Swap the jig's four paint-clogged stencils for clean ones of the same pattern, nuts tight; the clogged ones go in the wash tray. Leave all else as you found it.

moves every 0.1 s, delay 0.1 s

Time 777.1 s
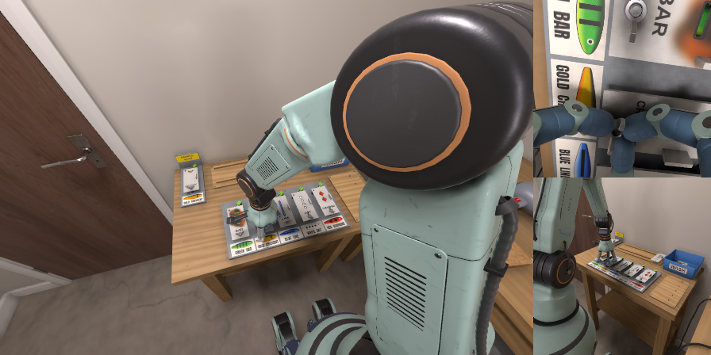C549 R498649325505600501515499599008t500485632i508505632m491506632e529518285 E484550

R500500500500518500500
R500500500500514500500
R500500500500507500500t500503498i498498498
hold
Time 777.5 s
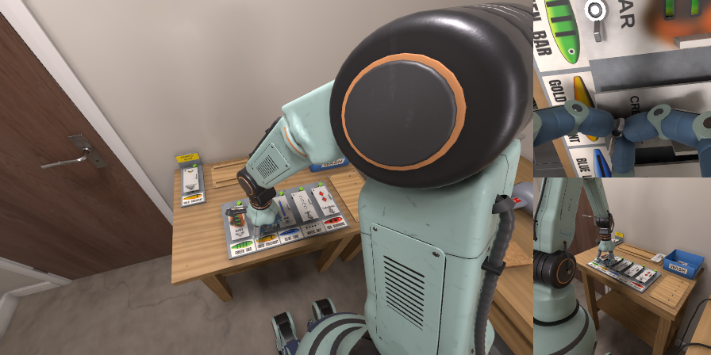C549 R498649325505600499539499592008t500485632i508505632m491506632e529518285 E484550

Ri499499499
hold
Rt500501499m501498499
Rt500500501i500499500m501500500
R500495500t500498500i502501500m498501500
R500488500500500501500t500496500i504502500m496502500
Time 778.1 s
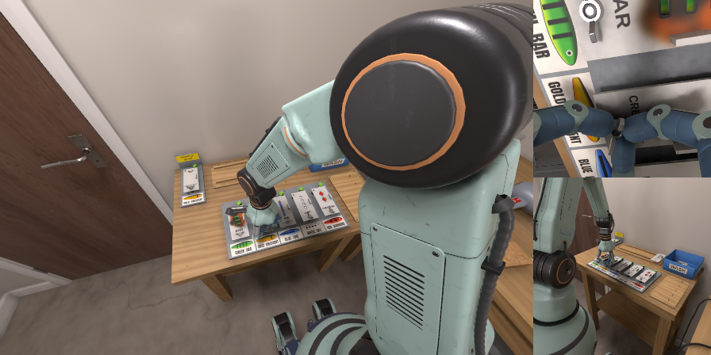C549 R498649325505600499540499592008t500484632i507505632m491506632e529518285 E484550

R500483500500500502500t500490500i512507501m488506500
R501480500501500502500t500491500i513507501m487507500
R501481500501500502500t500494500i511506501m490505500
R500485500500500502500m495502500
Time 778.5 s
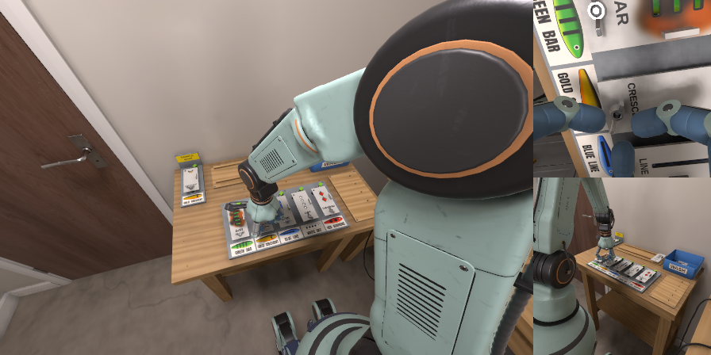C549 R498642326503600500540499592026t500476633i516509632m482511632e532515281 E484550

R500492500500500502500
R500497500
hold
hold
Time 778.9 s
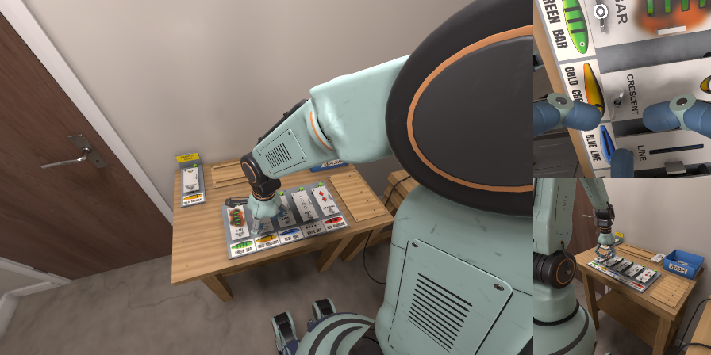C549 R498638325500600500540500592035t500474633i522513633m478513632e535513278 E484550

hold
Rt500494506i506503506m494503506
Rt500479513i521512514m479512514
Rt500459515i534519515m467519515
Rt500456509i539523509m461522509
Rt500464501
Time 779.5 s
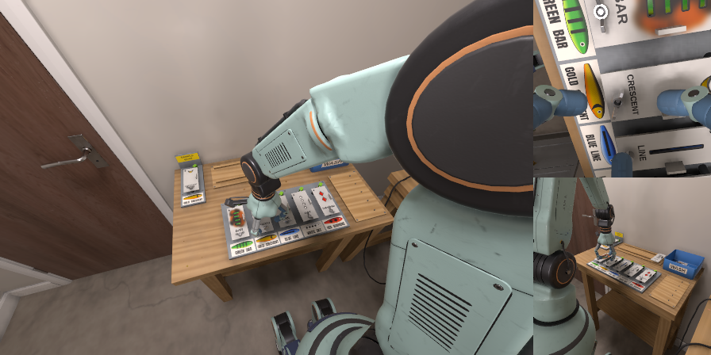C549 R498638325500600500540500592075t500455645i539522646m460523645e535513278 E484550

Rt500480498i519511498m481511498
hold
hold
R500500500500495500500t500505500i496498499m505498500
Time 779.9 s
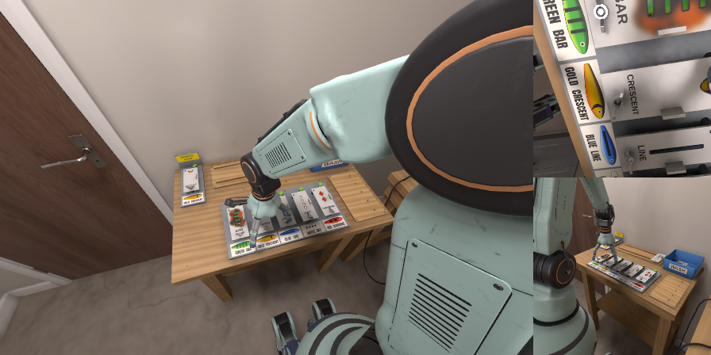C549 R498638325500600500540500592142t500418647i570540647m430540647e535513278 E484550

R500500500500487500500t500513500i490494500m510494500
R500501499500476500500m510494500
R500501499500466500500t500510499i491495499m509495499
R500501499500459500500t500506499i491495499m509495499
